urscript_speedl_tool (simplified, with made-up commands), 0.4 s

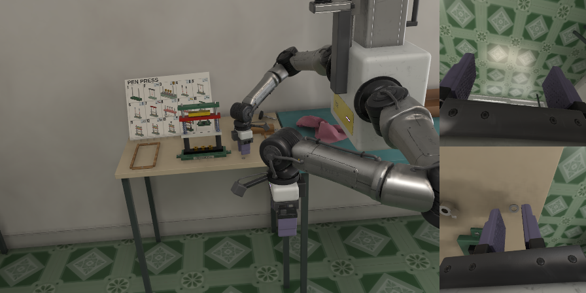R 39 827 1607, 0 100 0, 29 0 -96, 26. L 98 579 783, 0 100 0, -2 0 100, 94. Base. Camera 1628, -4 45 89, 100 8 0

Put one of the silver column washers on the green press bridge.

right: speedl(in_tool([-0.001, 0.000, 0.017, 0.00, 0.00, 0.00]), a=5)
right: rq_move(185)
left: speedl(in_tool([0.000, 0.000, 0.000, 0.00, 0.00, 0.00]), a=5)
left: rq_move(0)
set_base([0.000, 0.000, 0.000])
